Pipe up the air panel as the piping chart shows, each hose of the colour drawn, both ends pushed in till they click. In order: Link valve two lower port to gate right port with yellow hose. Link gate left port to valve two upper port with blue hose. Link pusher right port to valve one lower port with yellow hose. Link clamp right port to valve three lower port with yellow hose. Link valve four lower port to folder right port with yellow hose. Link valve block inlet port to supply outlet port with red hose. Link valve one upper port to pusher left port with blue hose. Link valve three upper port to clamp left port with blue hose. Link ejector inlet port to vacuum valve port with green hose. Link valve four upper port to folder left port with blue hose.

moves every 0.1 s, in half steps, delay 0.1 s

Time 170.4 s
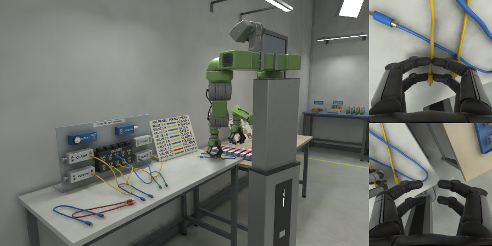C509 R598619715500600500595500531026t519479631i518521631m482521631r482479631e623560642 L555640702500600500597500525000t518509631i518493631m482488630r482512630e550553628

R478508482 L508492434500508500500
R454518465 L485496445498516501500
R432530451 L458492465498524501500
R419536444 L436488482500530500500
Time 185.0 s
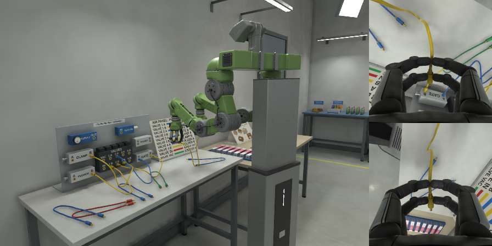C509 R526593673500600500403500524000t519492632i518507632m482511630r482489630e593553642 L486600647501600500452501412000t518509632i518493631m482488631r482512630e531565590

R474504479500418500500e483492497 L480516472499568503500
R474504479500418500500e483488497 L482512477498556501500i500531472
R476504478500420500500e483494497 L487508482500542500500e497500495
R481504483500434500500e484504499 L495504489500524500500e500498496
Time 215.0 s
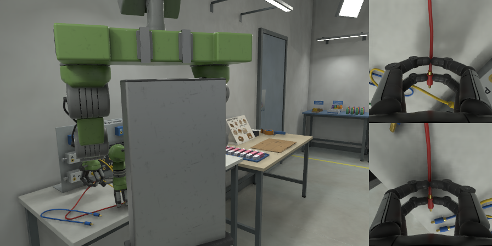C509 R425641527500600500460500591000t518491632i518507631m482510630r482488629e492568488 L380632560499600500404499526000t518508632i518492631m482488629r482511629e410562488

R502476499t500522481
hold
hold
hold
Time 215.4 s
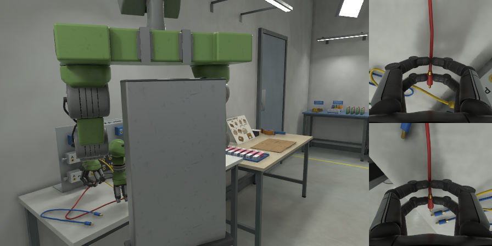C509 R425637527500600500460500591000t518492632i518507631m482510630r482488629e492567488 L380632560499600500404499526000t518508632i518492631m482488629r482511629e410562488

Rr500530477
R504494498 L504496498
R506480495e502502499 L506480495
R509464491 L509462491
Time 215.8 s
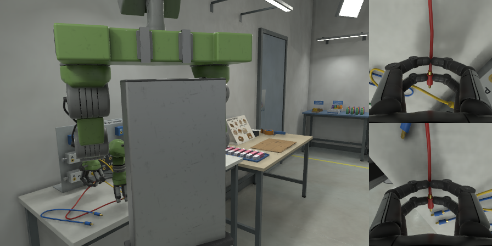C509 R425636527500600500460500591000t518492632i518507631m482510630r482488630e492567487 L380631560499600500404499526000t518508632i518492631m482488629r482511629e410562488

R514446489 L513442489
R515430486 L517430485
R517420485 L519420484
R520420486 L519420484
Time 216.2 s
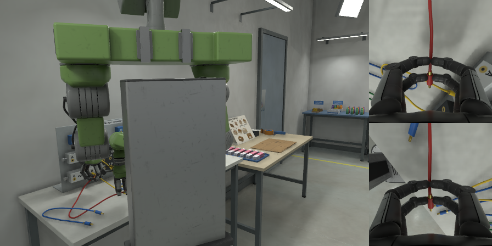C509 R428624525499600501460499591000t518492632i518507631m482510630r482488630e496563485 L382619557499600500404499526000t518508631i518492631m482488629r482511629e412560485

R518422487i500468471 L518420487e504478498
R517424489499498498500e505470497 L520424486499498498500e502488504
R521440506499482498500 L531440481499490498500
R527458527499460498500 L540462476497484499500
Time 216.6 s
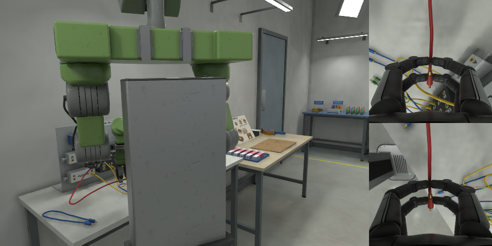C509 R431610523499600501459499591000t518492632i518507631m482510630r482488630e498558484 L386604555499600501403499526000t518508631i518492631m482488629r482511629e413558484

R533466555499440498500 L534478483497486499500
R539470576499424498500 L520492490497492499500e508482494
R544470590499418498500 L509500496
R545466594499416498500
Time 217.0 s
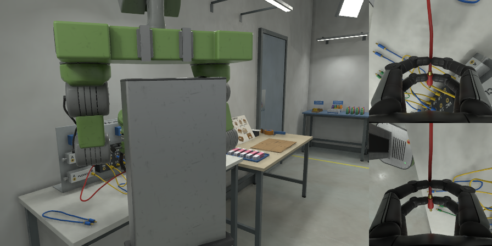C509 R438601536500600500421500561000t518492632i518507631m482510630r482488630e497556491 L392599551499600500401499517000t518508631i518492631m482488629r482511629e417555480

R544464590500416500500r500530476
R542462586502418499500
R544462585502418499500
R544464585502422499500
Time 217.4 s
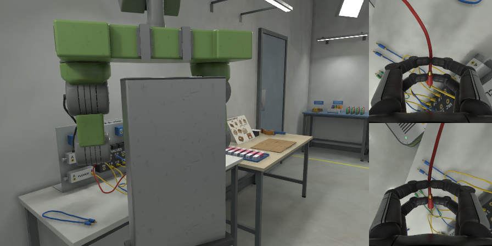C509 R447594556500600500400500505000t518492632i518506631m482510630r482488630e496553502 L392599551500600500401500517000t518508631i518492631m482488629r482511629e417555480

R535472567502438499500
R523482542502458499500
R511490519502480499500
hold
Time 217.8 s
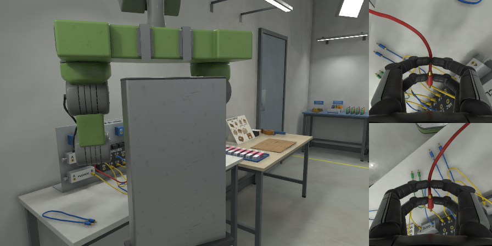C509 R453589569500600500406500465000t518492632i518506631m482510630r482488630e496551509 L392599552499600500401500517000t518508631i518492631m482488629r482511629e417555480

hold
hold
hold
hold
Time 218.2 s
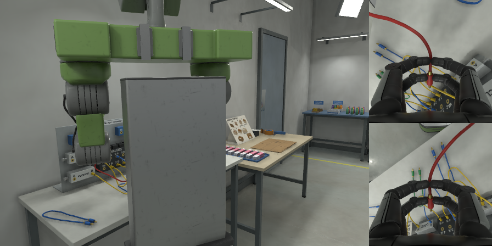C509 R453589569501600500406501465000t518492632i518506631m482510630r482488630e495551509 L392599551500600500401500517000t518508631i518492631m482488629r482511629e417555480

R502498499500498500500
L507498497500498500500
R503498496 L527500487502490499500
L551502473502480499500
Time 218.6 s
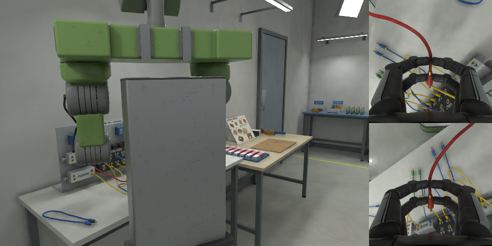C509 R453589569501600500407501464000t518492632i518506631m482510630r482488630e495551509 L393599551500600500401500515000t518508631i518492631m482488629r482511629e417555480

L573504462500472500500
L588506457500468500500
L594508455499466498500
L592508455499464498500
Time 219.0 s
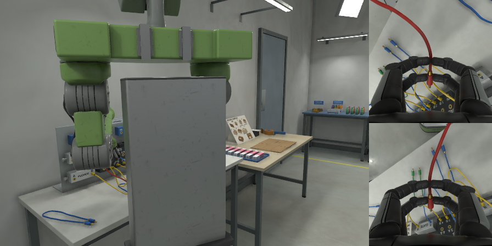C509 R453589569501600500407501464000t518492632i518506631m482510630r482488630e496551509 L411601543499600501400500491000t518507631i518492631m482488629r482511629e426558468

L589508459497464499500
L585508461499466498500
L572506465499472498500
L555504471499480498500
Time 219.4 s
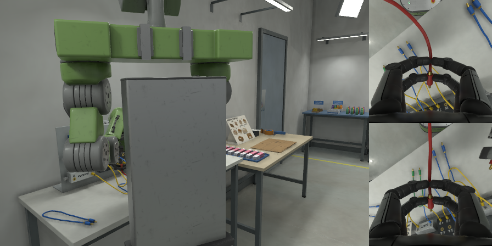C509 R453589569501600500407501464000t518492632i518506631m482510630r482488630e495551509 L427602536499600501405500470000t518507631i518492632m482488629r482511629e431558461

L530500483499488498500e505504493
L510500493
hold
hold
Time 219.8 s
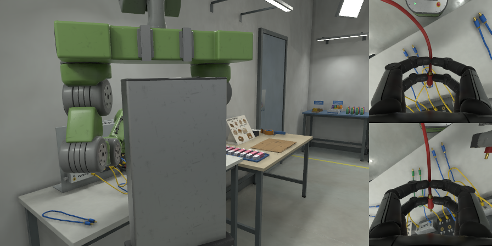C509 R453589569501600500407501464000t518492632i518506631m482510630r482488630e495551509 L432603533500600501407500463000t518507631i518492632m482488629r482511629e433559458

hold
hold
hold
Rt500523480 L502498495
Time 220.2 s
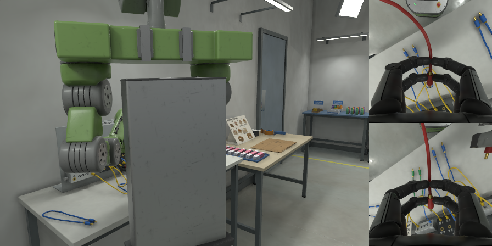C509 R453589569501600500407501464000t518492632i518506631m482510630r482488630e495551509 L432603533500600501407500463000t518507631i518492632m482488629r482511629e433558458

R501498497
hold
hold
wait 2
B501499501
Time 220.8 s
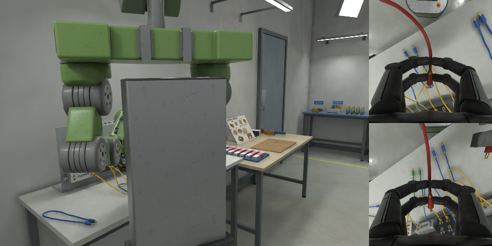C509 R453589569501600500407501464000t518492632i518506631m482510630r482488630e495551509 L432603533500600501407500463000t518507631i518492632m482488629r482511629e433558457

hold
B502498503
B502497504
R501498497 B503496504
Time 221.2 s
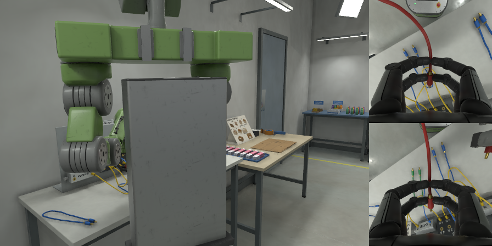C509 R453588569501600500407501463000t518492632i518506631m482510630r482488630e495551510 L432603533500600501408500462000t518507631i518492632m482488629r482511629e433558458

B503495504
B504495506
B504494507
B505494507
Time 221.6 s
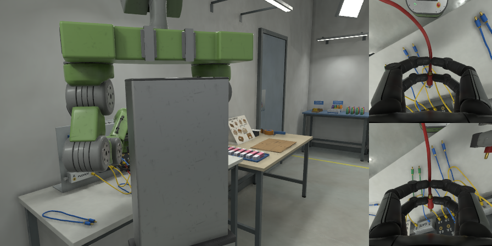C509 R452588571501600500407501462000t518492632i518506631m482510630r482488630e496551512 L432603534500600501408500461000t518507631i518492632m482488629r482511629e434558459

B505493507
B506493508
B506492509
B506492509
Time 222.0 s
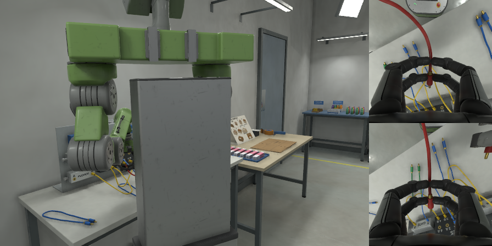C509 R451588573501600500408501460000t518492632i518506631m482510630r482488630e496551515 L432603536500600501409500459000t518507631i518492632m482488629r482511629e435558461

B506491509
B506491509
B507491510
B507492510
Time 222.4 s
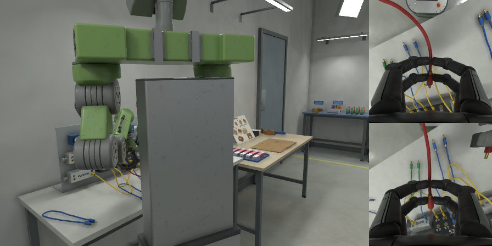C509 R449588576501600500410501457000t518492632i518506631m482510630r482488630e496551520 L431603539500600501410500456000t518507631i518492632m482488629r482511629e437558464

B507492510
B506491509
B506491509
B506492509
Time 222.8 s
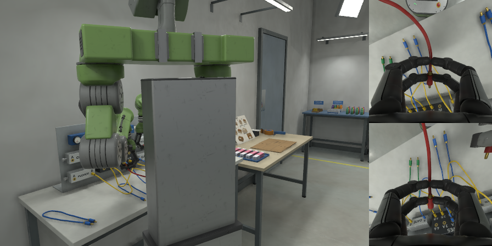C509 R447589579501600500411501455000t518492632i518506631m482510630r482488630e496551524 L430603541500600500412500453000t518507631i518492632m482488629r482511629e439558466

B506492509
B506492509
B506492509
B505493508
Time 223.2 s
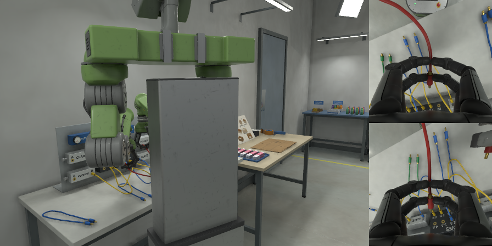C509 R446588582501600500412501452000t518492632i518506631m482510630r482488630e495551528 L430603543500600501413500451000t518507631i518492632m482488629r482511629e440558469

B505494507
L501498497 B505494506
B504495506
B503496505
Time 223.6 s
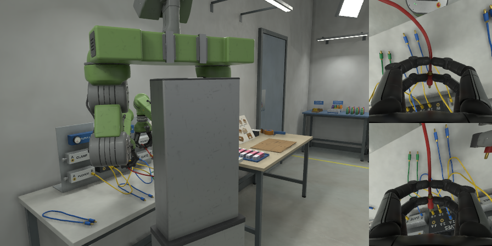C509 R445588583501600500413501451000t518492632i518506631m482510630r482488630e495551530 L429603545500600501414500450000t518507631i518492632m482488629r482511629e441558470

B503496504
B502497503
B501498503
B501498502
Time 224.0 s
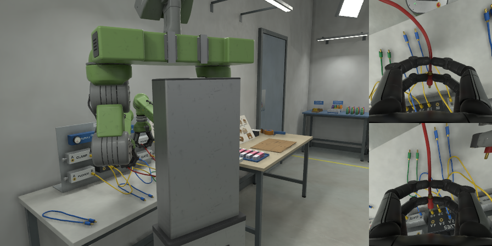C509 R444589584501600500413501450000t518492632i518506631m482510630r482488630e495551532 L429603546500600500414500449000t518507631i518492632m482488629r482511629e441558471

hold
hold
B501500501
B501499502
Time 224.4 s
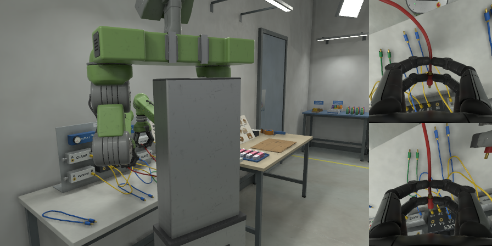C509 R444588585501600500414501450000t518492632i518506631m482510630r482488630e495551533 L429603546500600501414500448000t518507631i518492632m482488629r482511629e441558472

B502497503
B502496503
B503496504
B504496505
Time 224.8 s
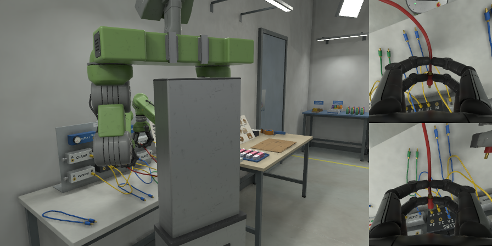C509 R443589586501600500414501449000t518492632i518506631m482510630r482488630e495551534 L429603547500600501415500447000t518507631i518492632m482488629r482511629e442558473

B504495506
B504494507
B505493507
B506493508
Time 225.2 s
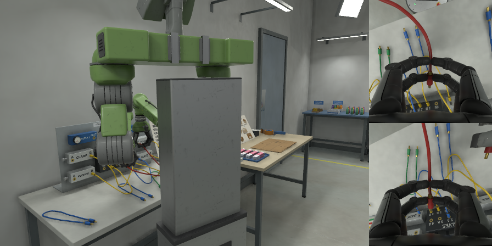C509 R441588587501600501415501447000t518492632i518506631m482510630r482488630e494551537 L428603548500600501416500446000t518507631i518492632m482488629r482511629e443558474

B506493508
B506492509
B506491509
B506491509
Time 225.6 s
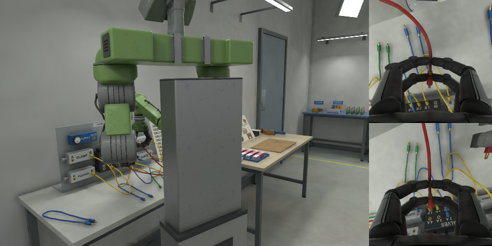C509 R440589590501600500417501445000t518492632i518506631m482510630r482488630e494551541 L427603550500600501417500444000t518507631i518492632m482488629r482511629e444558477

B506492509
B507492510
B507491510
B507491510
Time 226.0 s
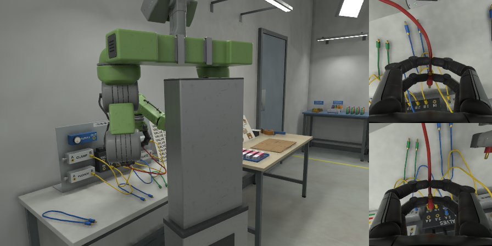C509 R438588592501600501418501443000t518492632i518506631m482510630r482488630e493551544 L426602552500600501419500442000t518507631i518492632m482488629r482511629e445558479

B506491510
B506491509
B506492509
B506492509
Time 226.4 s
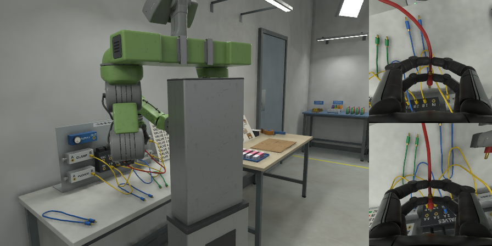C509 R436589595501600500420501441000t518491632i518506631m482510630r482488630e493551548 L425603555500600500421500439000t518507631i518492632m482488629r482511629e446558482

B506493509
B505493508
B505494507
B505494506
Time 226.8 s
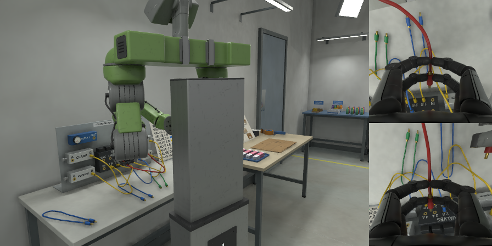C509 R434589597501600500421501439000t518491632i518506631m482510630r482488630e492551551 L424603556500600500422500437000t518507631i518492632m482488629r482511629e447558484

B504494506
B503495505
B503496504
B503497504
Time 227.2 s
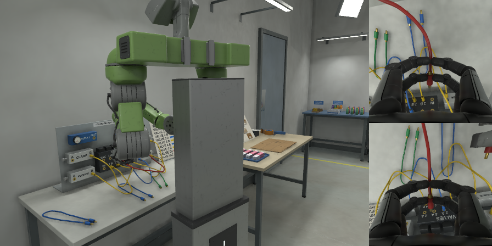C509 R433588598500600500422501437000t518491632i518506631m482510630r482488630e491551555 L424603558500600500423500436000t518507631i518492632m482488629r482511629e447558486

B502497503
B501498502
hold
hold
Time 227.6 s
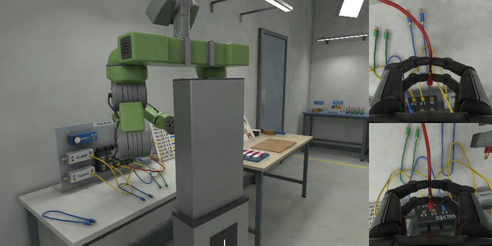C509 R432589599501600500423501437000t518491632i518506631m482510630r482488630e491551555 L423603558500600500424500435000t518507631i518492632m482488629r482511629e448558487

B501500501
B501499502
B502498503
B502497503
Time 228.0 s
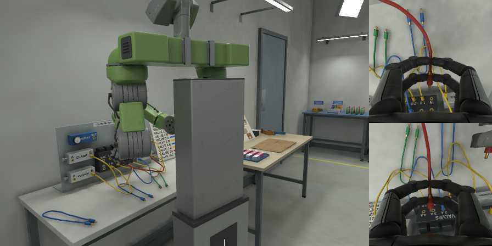C509 R432588599501600501423501436000t518491632i518506631m482510630r482488630e491551556 L423603558500600501424500435000t518507631i518492632m482488629r482511629e448558487

B503496504
B503495505
B504494506
B504494506
